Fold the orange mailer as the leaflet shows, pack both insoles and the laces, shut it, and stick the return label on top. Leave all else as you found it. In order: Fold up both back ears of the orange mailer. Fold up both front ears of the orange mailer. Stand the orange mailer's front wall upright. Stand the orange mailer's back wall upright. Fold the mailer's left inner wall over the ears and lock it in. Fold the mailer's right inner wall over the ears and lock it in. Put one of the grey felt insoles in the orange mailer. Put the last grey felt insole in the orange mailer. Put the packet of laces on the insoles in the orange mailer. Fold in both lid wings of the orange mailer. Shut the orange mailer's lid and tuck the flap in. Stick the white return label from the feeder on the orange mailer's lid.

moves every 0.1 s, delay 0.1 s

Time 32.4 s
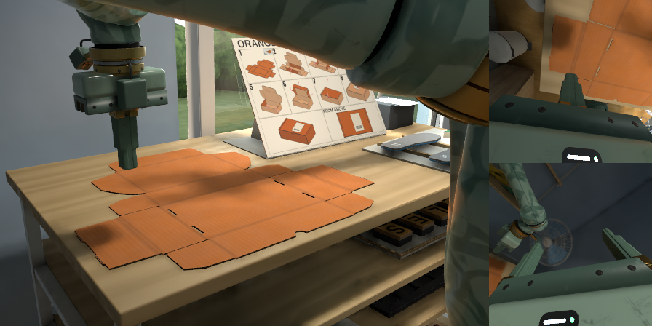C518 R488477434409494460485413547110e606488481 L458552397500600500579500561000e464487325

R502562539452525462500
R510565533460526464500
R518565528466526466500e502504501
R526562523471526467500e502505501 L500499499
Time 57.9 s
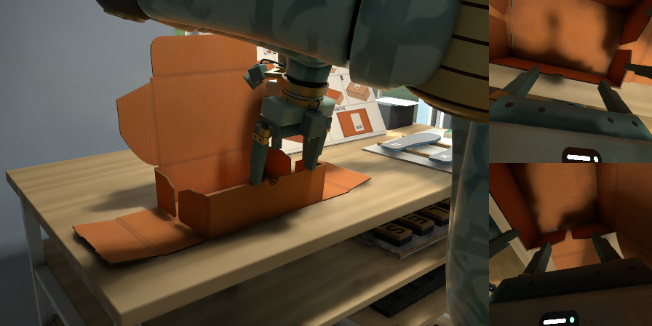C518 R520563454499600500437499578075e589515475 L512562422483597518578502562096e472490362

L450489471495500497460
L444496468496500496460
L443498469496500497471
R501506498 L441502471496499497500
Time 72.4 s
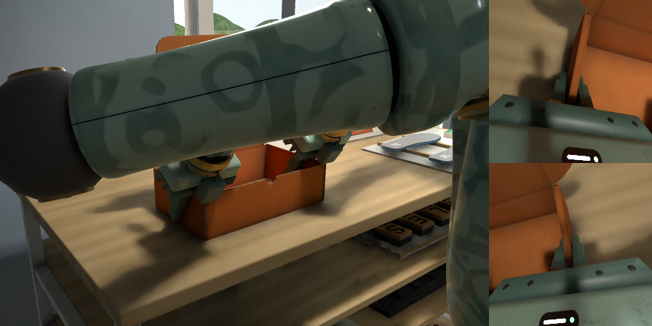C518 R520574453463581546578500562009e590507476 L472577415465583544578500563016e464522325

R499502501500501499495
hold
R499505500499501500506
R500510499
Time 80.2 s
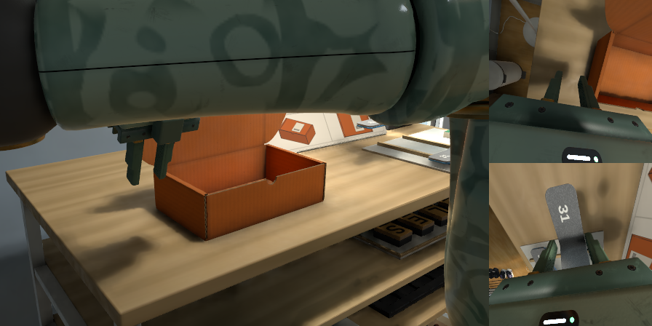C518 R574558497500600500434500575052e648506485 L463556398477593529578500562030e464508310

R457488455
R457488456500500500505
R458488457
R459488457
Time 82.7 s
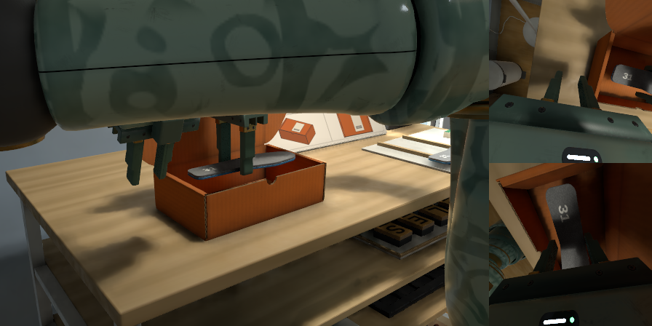C518 R494566429500600500438500578051e563507450 L463556398477593529578500562030e464508310

R501529500
R500514500
R500505500
R501501500500500500516
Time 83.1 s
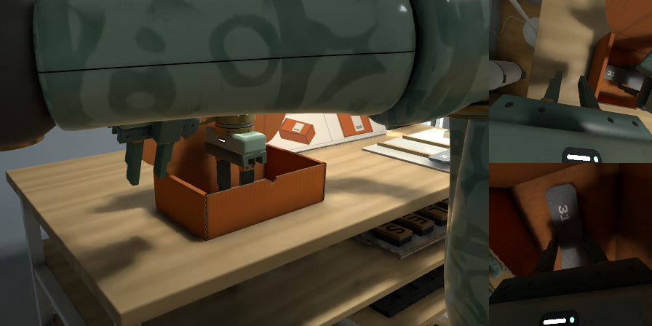C518 R494580429500600500438500578051e563515449 L463556398477593529578500562030e464508310

hold
hold
hold
hold
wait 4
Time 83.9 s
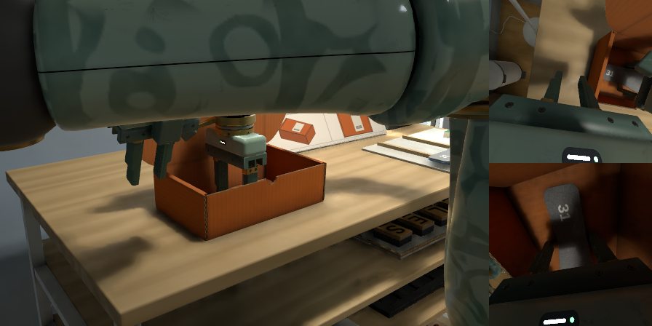C518 R494580429500600500438500578067e563515449 L463556398477593529578500562030e464508310

R501499499
hold
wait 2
R500478499
R502456499500500500509
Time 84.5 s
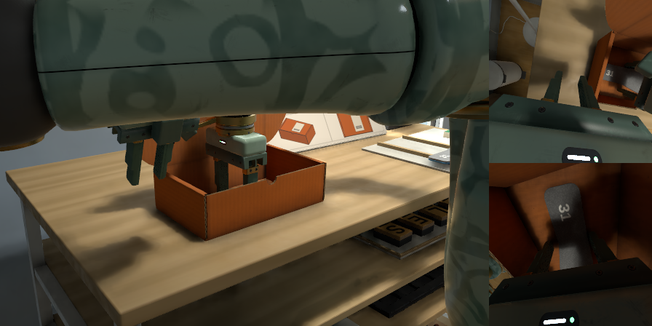C518 R494580429500600500438500578067e563515449 L463556398477593529578500562030e464508310

R507446502
R514448506
R530463515
R547482523
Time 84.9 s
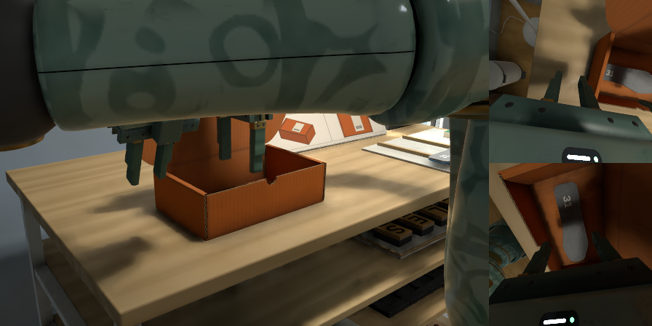C518 R497559430500600500438500578076e566503454 L463556398477593529578500562030e464508310

R556493528
R558496529
R557497528
R557499528
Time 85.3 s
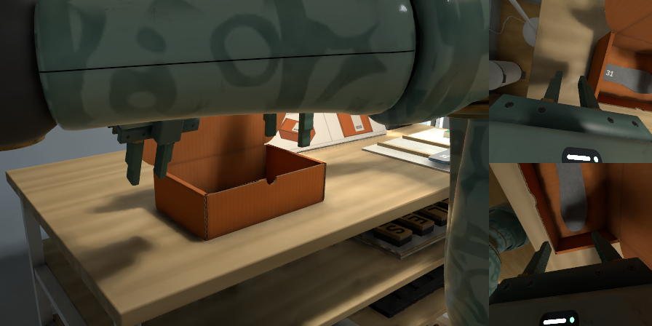C518 R519553442499600500438499578076e585498473 L463556398477593529578500562030e464508310

R557501529
R556502530
R556503531
R556504531
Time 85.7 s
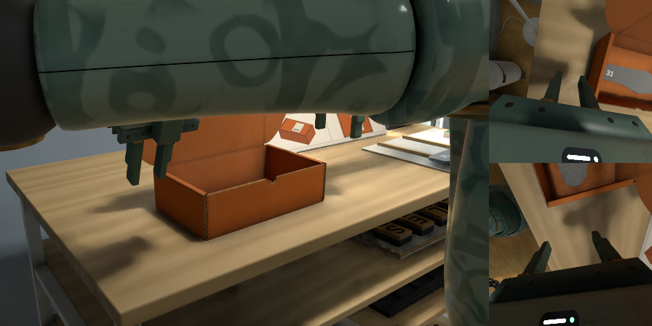C518 R544553455499600500438499578076e611498484 L463556398477593529578500562030e464508310

R556505531
R555506531
R555506531
R556505531
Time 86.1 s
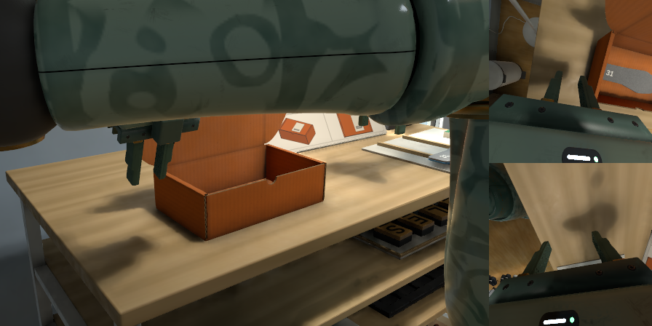C518 R567555469499600500438500578076e638501486 L463556398477593529578500562030e464508310

R556505531
R556506531
R555506530500501499500
R554505530
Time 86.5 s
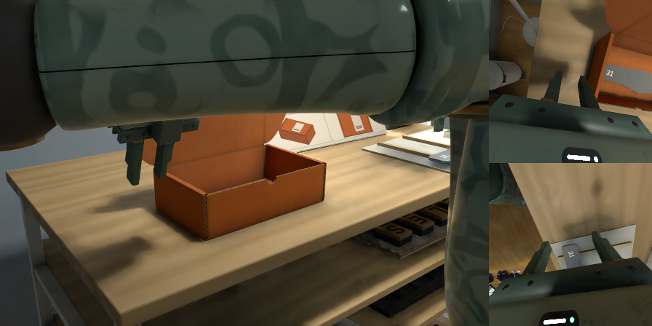C518 R591557483500600500438500578076e664504479 L463556398477593529578500562030e464508310

R554505531
R553506530
R544505524
R531503517
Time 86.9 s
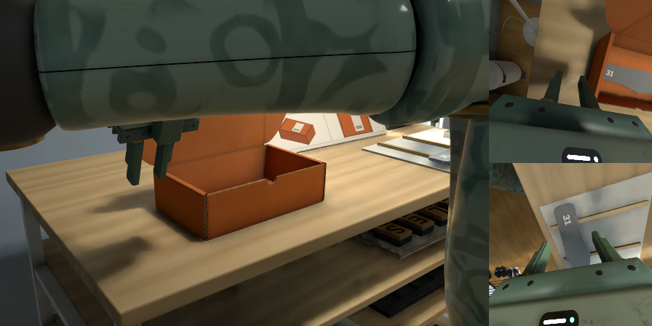C518 R615560497500600499439500579076e681504467 L463556398477593529578500562030e464508310

R516501509
R505500503
hold
hold
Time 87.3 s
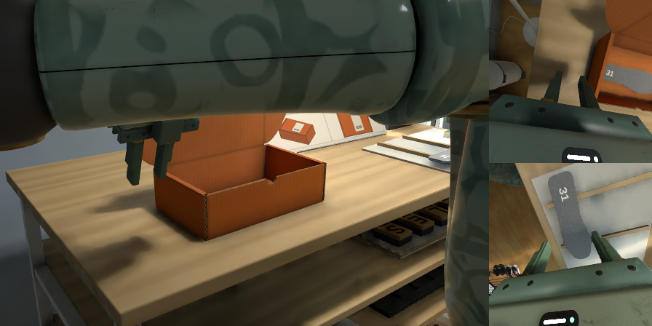C518 R623560501500600499439501579076e685504464 L463556398477593529578500562030e464508310

R492514495500500500494
R486529490500499500500
R489533492
R494530496
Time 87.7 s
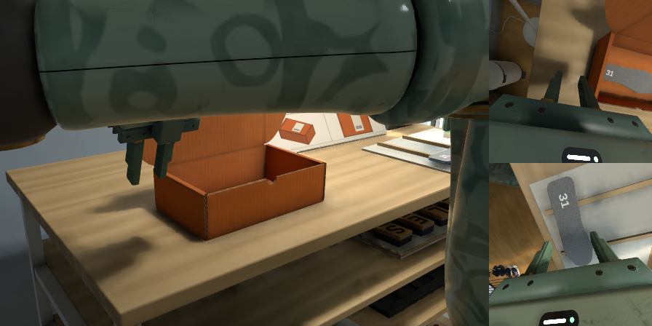C518 R620567499501600499438501579070e683505465 L463556398477593529578500562030e464508310

R498521499
R500512499
R501507499
R501506499499500500495
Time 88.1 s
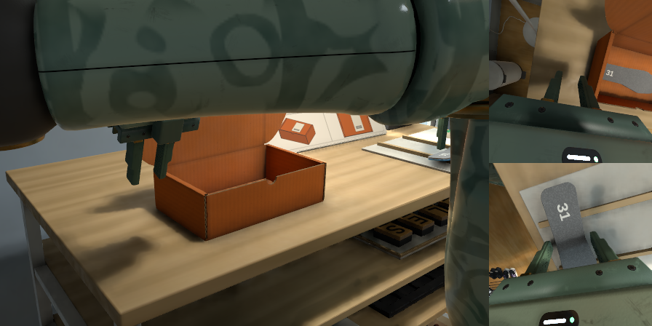C518 R618576499500600500438500578070e682506467 L463556398477593529578500562030e464508310

R501505499
R502505498498500499495
hold
R502505498498500499495
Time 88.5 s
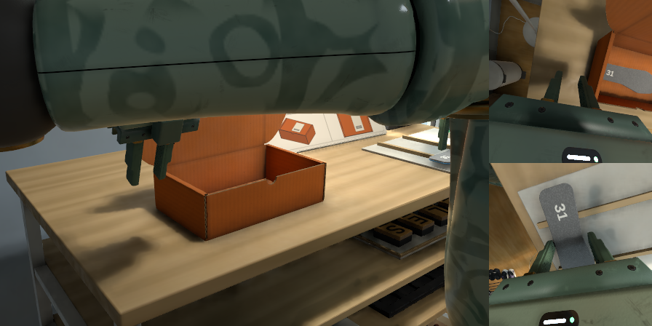C518 R618576499499600501438499578062e682506467 L463556398477593529578500562030e464508310

hold
R502505498498499499495
hold
hold
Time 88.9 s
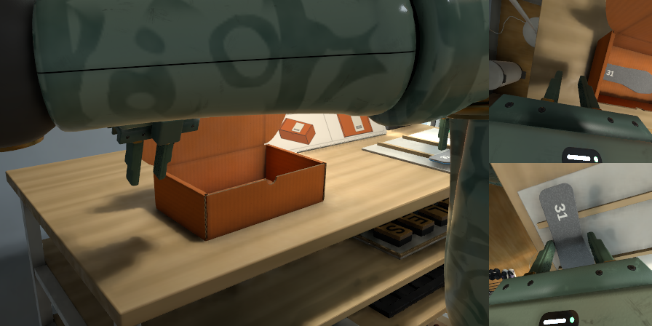C518 R618576499500600501438499578061e682506467 L463556398477593529578500562030e464508310

hold
R502505498498500499505
hold
hold
R502505498498500499505
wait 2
R502505498499500499505
hold
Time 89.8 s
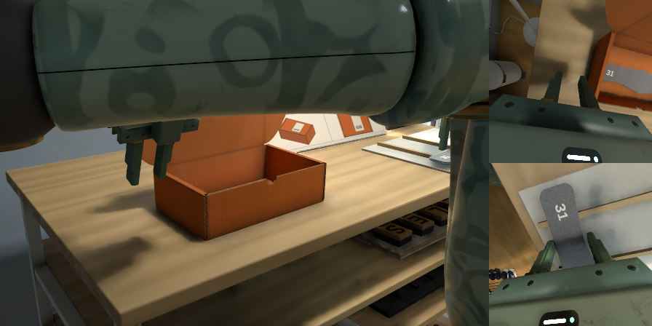C518 R618576499500600501438499578059e682506467 L463556398477593529578500562030e464508310

R502505499498499499505
hold
hold
hold
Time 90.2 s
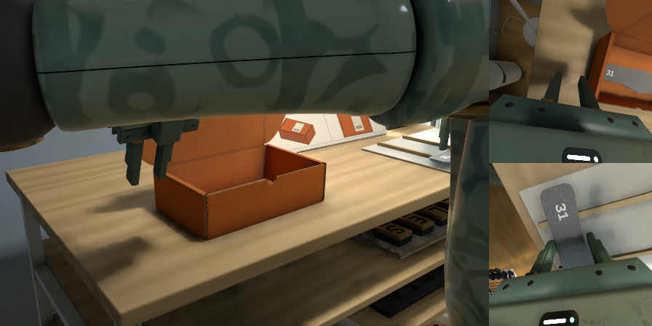C518 R618576499500600501438499578058e682506467 L463556398477593529578500562030e464508310

hold
hold
hold
hold
hold
R501505499499500499505
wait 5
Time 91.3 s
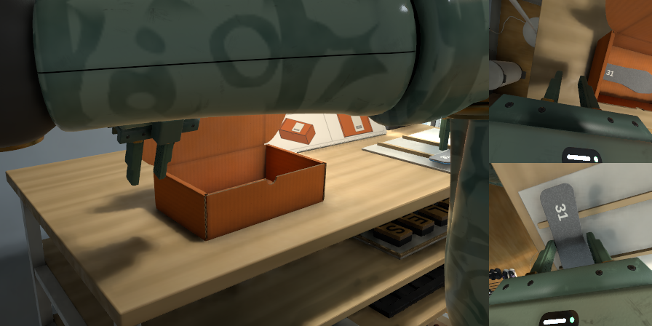C518 R618576499500600501438499579058e682506467 L463556398477593529578500562030e464508310

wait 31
R502505499
hold
hold
hold
hold
hold
hold
hold
hold
hold
hold
R499485498
R494466495
R476464485499500500495
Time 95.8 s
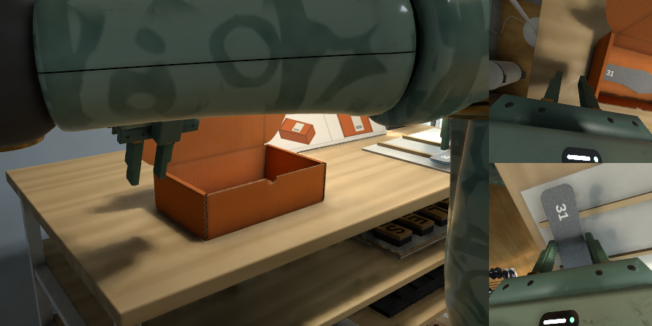C518 R618574498500600500438500578053e682506467 L463556398477593529578500562030e464508310

R459473474
R451481471500500500495e467497525
R449485470
R449485469500500500495
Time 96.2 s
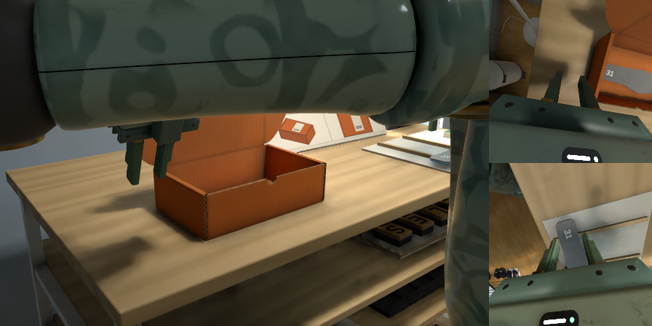C518 R603561489500600500438500578043e673505473 L463556398477593529578500562030e464508310

R448486468
R447487468499500500495
R447488469
R447488470499500501495
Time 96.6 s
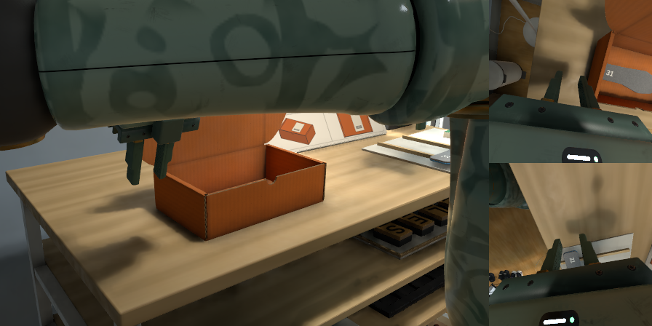C518 R580555475501600500438500578033e651502484 L463556398477593529578500562030e464508310

R446488471
R446489471500500501495
R447490471
R447491472500500501495
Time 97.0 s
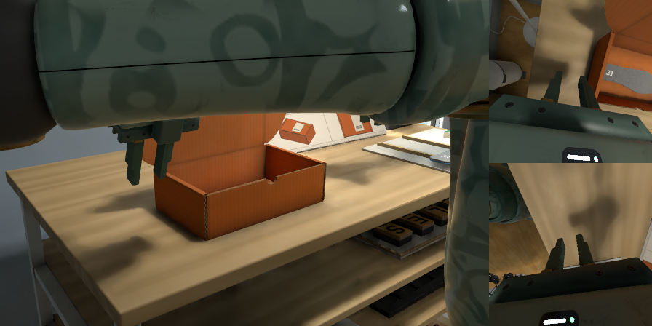C518 R553550460501600500438501578023e617495485 L463556398477593529578500562030e464508310

R446494472
R445501472499500501495
R443506473
R444509474500500501496
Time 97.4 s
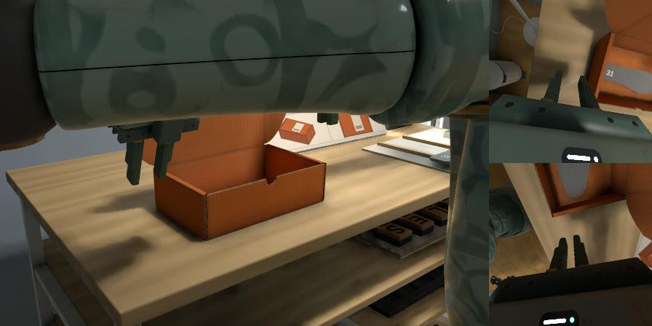C518 R532548448501600500438501578013e598494479 L463556398477593529578500562030e464508310

R445511475
R446511475500500502497
R448510476
R457508481
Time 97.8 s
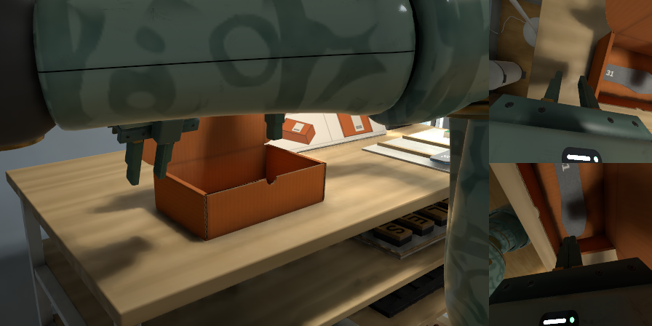C518 R508553436501600500438501578000e575497464 L463556398477593529578500562030e464508310

R468507486
R483504494
R495501500
hold
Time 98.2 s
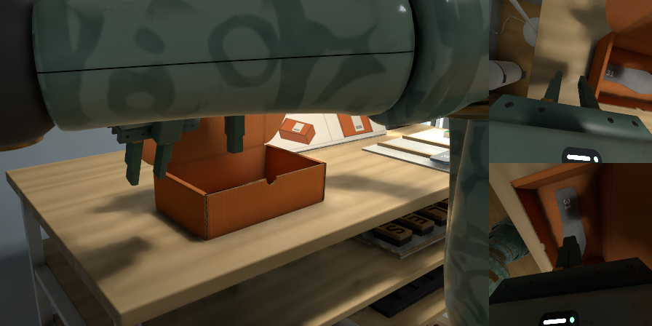C518 R494555429501600500438501578000e563500450 L463556398477593529578500562030e464508310

hold
hold
hold
R521498509500500500540 L510488503495500496500
